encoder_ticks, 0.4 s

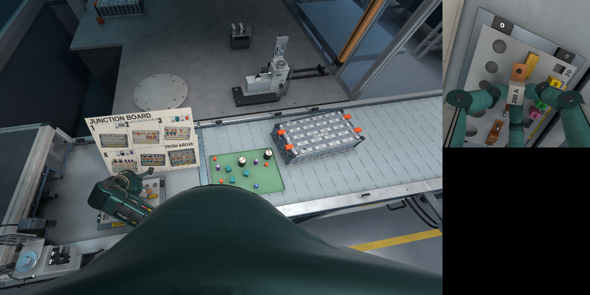R joints -60 12 96 -34 -86 -124, 336 311 89, 0 -1 -100, -100 2 0, 18, tips 0 -19 152, 16 9 152, -12 7 151. Torso joints 816. Base. Camera 96 -5 843, 50 -4 -87, -8 -100 0
1371,2184,3138,1657,1065,635,18,0,-19,152,16,9,152,-12,7,151,816,0,0,2048

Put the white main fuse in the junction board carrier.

1329,2213,3057,1664,1125,649,3,0,-12,149,10,2,149,-9,3,149,816,0,0,2048
